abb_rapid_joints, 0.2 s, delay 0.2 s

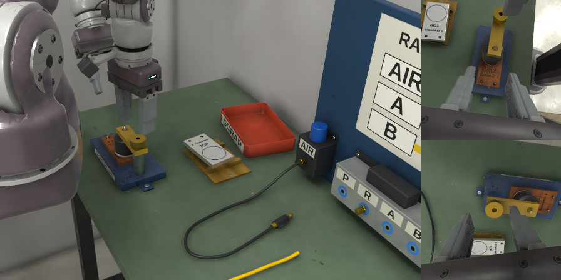R joints -52 47 6 110 1 18 30, 289 110 925, -1 -1 -100, -37 93 0, 52. L joints 45 42 22 116 51 38 -1, 285 263 927, 6 -61 -79, -100 -8 -1, 45. Torso joints 796. Base. Camera 44 -676 1424, 38 74 -55, 90 -44 3
T_ROB_R: MoveAbsJ [-52.4,46.6,5.8,110.1,0.7,18.0,29.9], vmax, fine, tool0;
T_ROB_R: g_MoveTo 52.3;
T_ROB_L: MoveAbsJ [44.6,41.9,22.0,116.4,51.0,37.7,-1.4], vmax, fine, tool0;
T_ROB_L: g_MoveTo 45.2;
Set_torso [795.5];
Set_base [0.0,0.0,0.0];

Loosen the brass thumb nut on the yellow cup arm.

T_ROB_R: MoveAbsJ [-52.3,46.0,7.0,109.5,1.3,18.0,80.7], vmax, fine, tool0;
Set_base [-0.2,-0.2,0.0];
